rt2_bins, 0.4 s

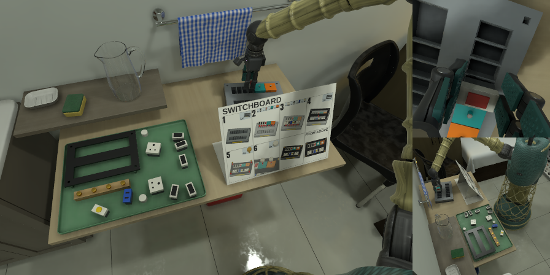R 648 -705 89, 0 1 -100, 60 -80 -1, 46. Base. Camera 367 64 800, 31 -47 -82, -83 -55 0

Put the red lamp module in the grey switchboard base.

0 127 128 122 128 128 128 177 128 128 128
